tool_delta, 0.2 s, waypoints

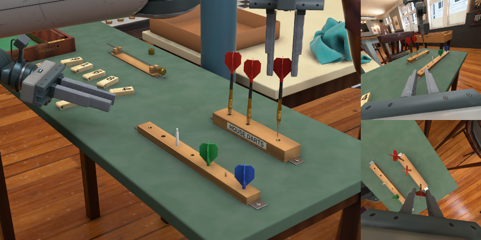R 183 404 1040, 0 100 -1, 99 0 -16, 33. L -164 510 1139, 95 26 -16, -16 0 -99, 24. Base. Camera 1432, -1 44 90, 100 2 0

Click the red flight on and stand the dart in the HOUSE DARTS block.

R501500505500500500467 L500500500 B500500500
